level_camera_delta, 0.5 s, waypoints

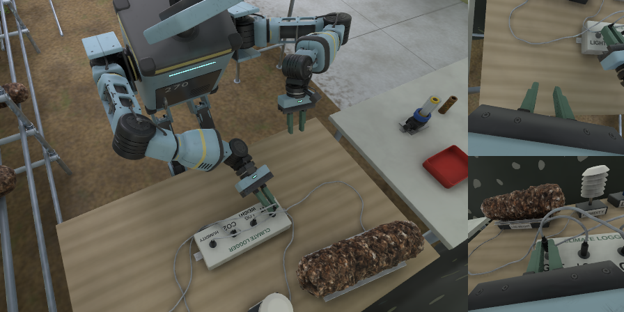R 146 825 372, 58 34 -74, -79 1 -62, 10. L 235 750 626, 13 91 -40, -95 0 -30, 30. Base. Camera 1768, 3 83 56, 100 -3 0

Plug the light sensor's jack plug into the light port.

R500510500501500501490 L500500500 B500500500
